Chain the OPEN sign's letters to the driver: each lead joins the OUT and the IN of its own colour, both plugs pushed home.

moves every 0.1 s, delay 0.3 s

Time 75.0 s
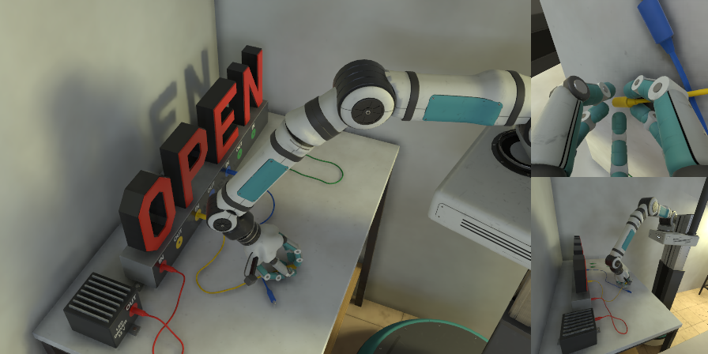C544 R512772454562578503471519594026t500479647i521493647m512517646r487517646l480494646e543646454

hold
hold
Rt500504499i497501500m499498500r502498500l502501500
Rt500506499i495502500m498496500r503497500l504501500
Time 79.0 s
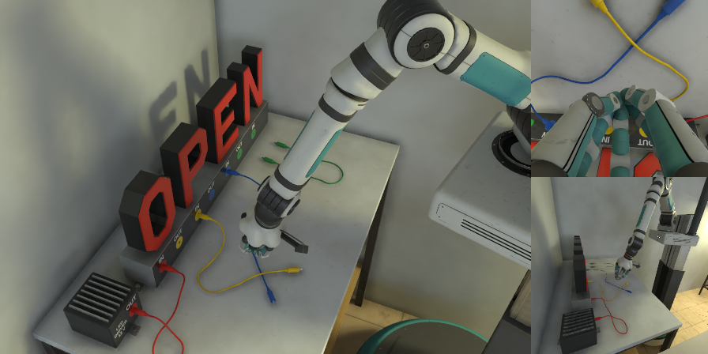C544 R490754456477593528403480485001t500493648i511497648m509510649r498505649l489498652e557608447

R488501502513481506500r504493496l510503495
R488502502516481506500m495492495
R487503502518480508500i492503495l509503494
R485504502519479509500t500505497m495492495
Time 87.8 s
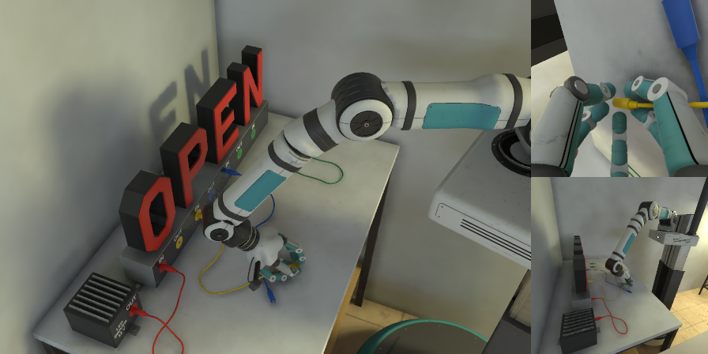C544 R514772454567574509466520592025t500480647i520494647m512517647r488517647l481494647e542651452

Rm489484487l519507487
Rt500510494i483506488m491486489r510488490l516506489
Rm491486489
R502497500i482507488r511487489l517506488
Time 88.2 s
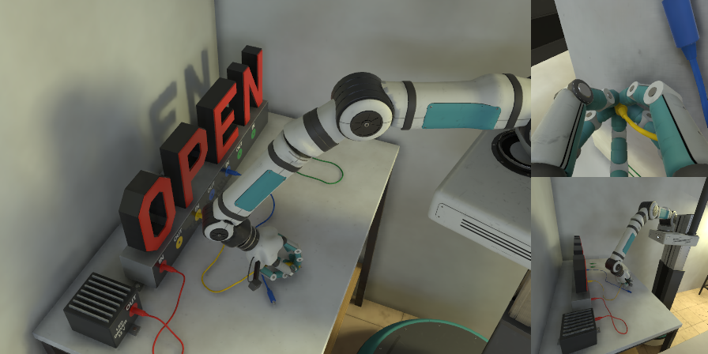C544 R514772454567574509466520592008t500488643i512496643m506510643r493509642l489496643e542651452

R501491500498496503500t500511493i482507487m490485488
R500484500495492506500i481507487r511486488l518507487
R499480500494489508500i481507486m489484487
R497480501493486510500t500512492r512485487l519507486
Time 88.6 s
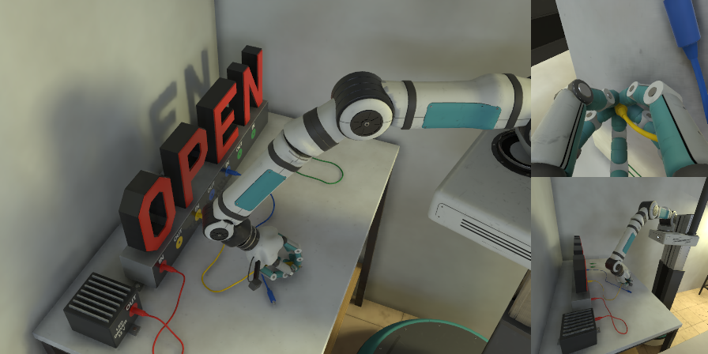C544 R514771454566574509465520591008t500488643i512496643m506510643r493509642l489496643e542650452

R494481501493483511500i480507485m489483486
R492482501493481511500
R495488500496487508500
R499495500499495503500
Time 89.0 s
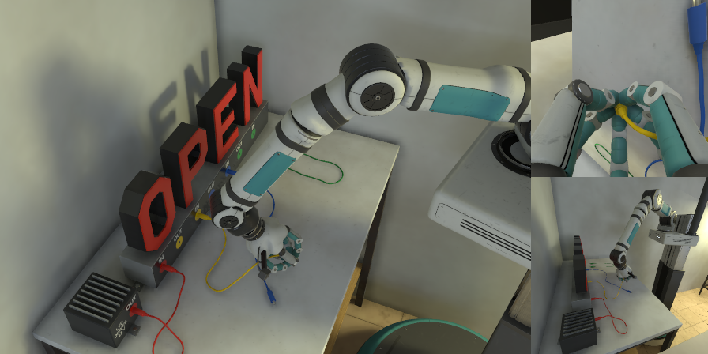C544 R512764455554583513445523581007t500488643i512496643m506510643r493509642l489496643e545636451

hold
R501499500500500500500
R501498500500499501500
R497494501498491505500
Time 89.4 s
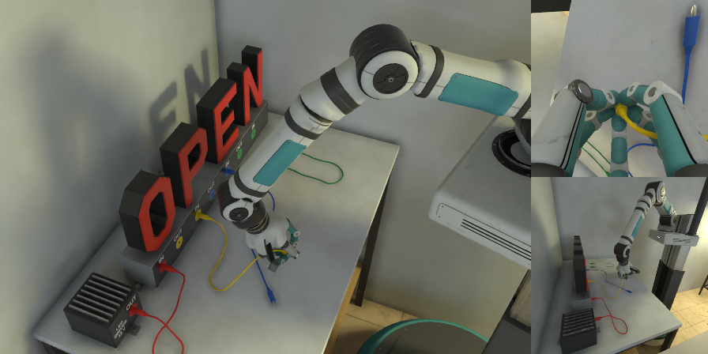C544 R510760455544588516431521570007t500488643i512496643m506510643r493509642l489496643e548626450

R492490501496482510500
R488489501497476513500
R487490501499474514500
R486492501501473513500
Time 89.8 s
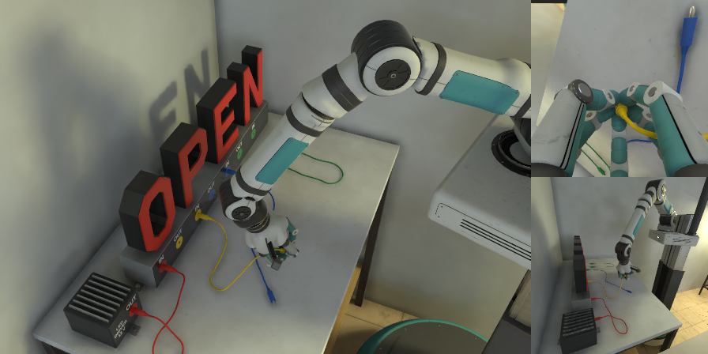C544 R508759455537591518424519562007t500488643i512496643m506510643r493509642l489496643e549624450

R486494501502473512500
R486495502503473512500
R485496502504473512500
R485497502505474511500
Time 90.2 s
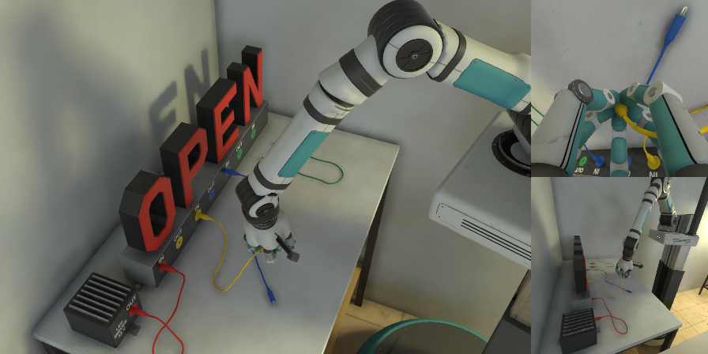C544 R501755456509596527404502527007t500488643i512496643m506510643r493509642l489496643e554613447

R486498502505477510500
R487499501505479508500
R487499502507480507500
R488500502509481506500i480508485l520506485
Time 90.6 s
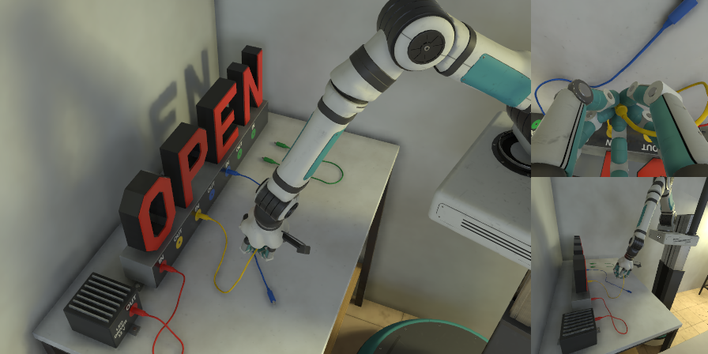C544 R493754457481593531402485486007t500488643i512496643m506510643r493509642l489496643e557609446

R487501501510481505500
R487502502513481506500
R486502503515480507500
R485503502517479508500
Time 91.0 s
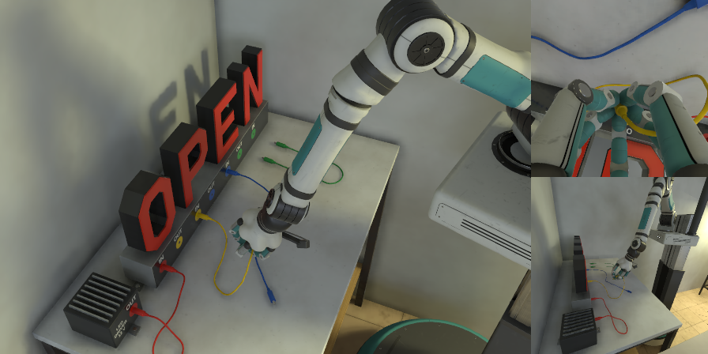C544 R486755457463587532413480456007t500488643i512496643m506510643r493509642l489496643e557609445

R485504502519479509500
R485505502520480510500
R484506502520481511500
R485508502521482510500
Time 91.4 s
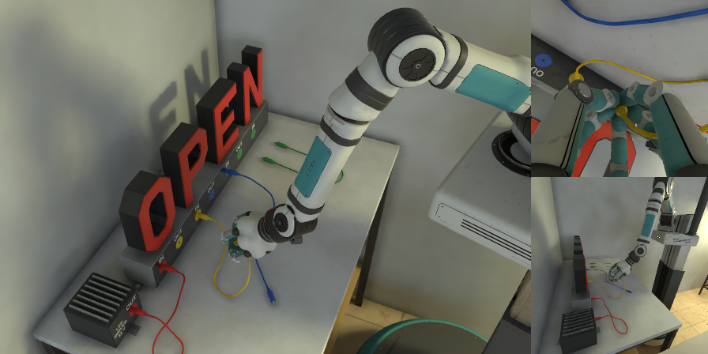C544 R479756458444574537433486428007t500488643i512496643m506510642r493509642l489496643e554615443

R486508503521484509500
R488508503520486509500
R490509503519489508500t500511493m490483486r513486486l520507485
R493509503518492506500
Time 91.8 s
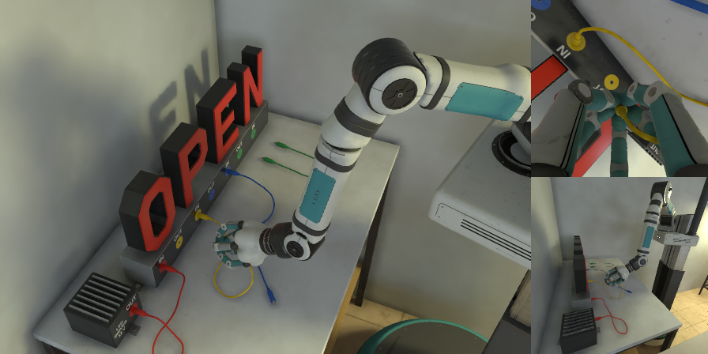C544 R471759459424553538457504410007t500488643i512496643m506510642r493509642l489496643e549627441

R495508502515494505500
R498505501509496504500
hold
hold
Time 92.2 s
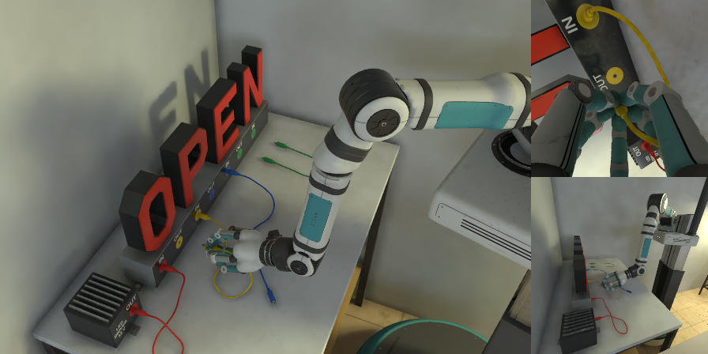C544 R466763460414534538470526408007t500488643i512496643m507510642r493509642l489496642e545641441

R501498500500500500500
hold
R501499501
R493504504
R483509508500500501500
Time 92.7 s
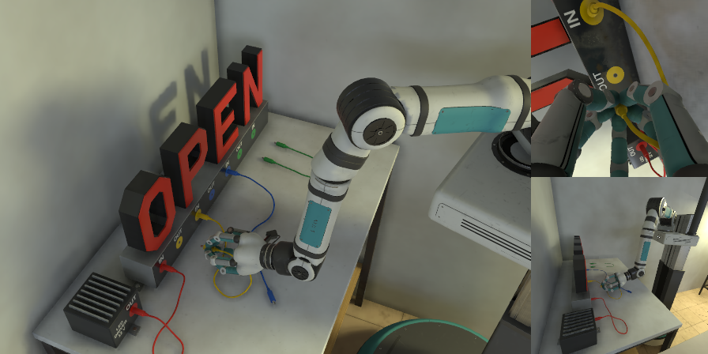C544 R465764460412529537471530409007t500488643i512495643m507510642r493509642l489496642e544646441

R480509509
R482507508500500501500
R485503507t500513492m488483486r512484487l520507486
R488500505
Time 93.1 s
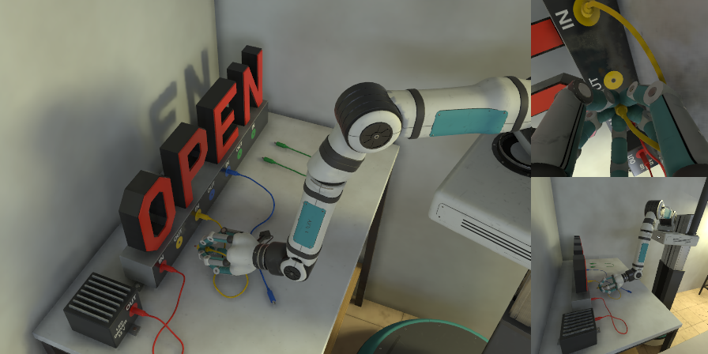C544 R460767462412529537471530409007t500488643i512495643m507510642r493509642l489496642e543650443

R491498504
R494499504
R496499503
R497499502
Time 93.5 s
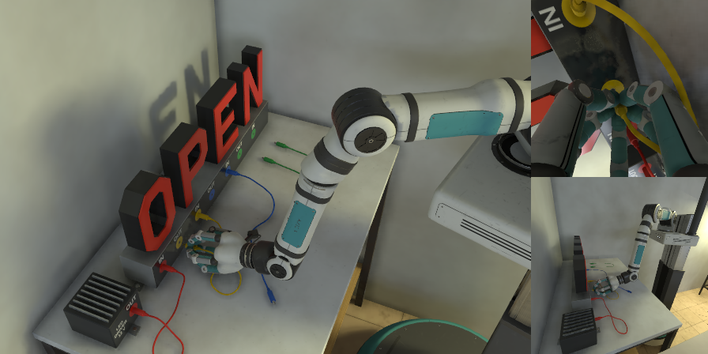C544 R453768465412528537471530409007t500488643i512496643m506510643r493508642l489496643e543654446

R497498502
R496498502
R494499502
R493499503
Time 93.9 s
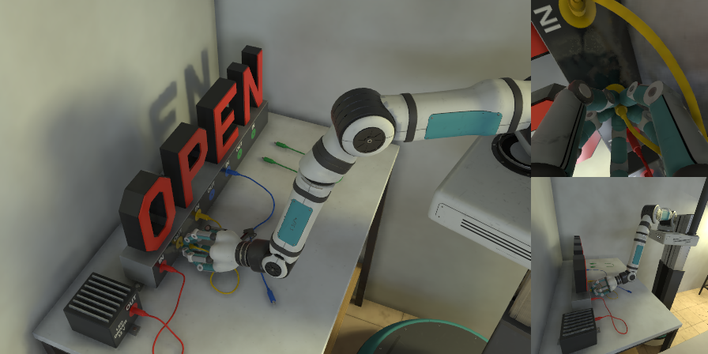C544 R450768466412528537471530409007t500488643i512496643m506510643r493508642l489496643e542655447

R490499504
R488499505
R488499505
hold
